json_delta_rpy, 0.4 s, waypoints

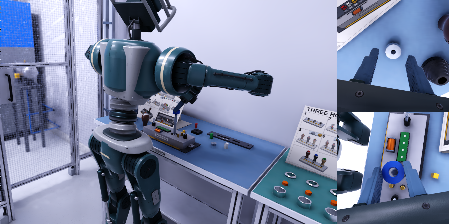R 286 -49 184, -20 51 -84, 93 36 -1, 34. L 335 313 50, 0 -1 -100, -74 -67 1, 45. Base. Camera -655 -759 540, 74 60 -30, 65 -76 8

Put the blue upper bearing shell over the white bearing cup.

{"right": {"position": {"x": -1.2, "y": 0.5, "z": -71.6}, "grip": 0.01}, "left": {"position": {"x": -0.2, "y": -0.2, "z": 0.3}}}
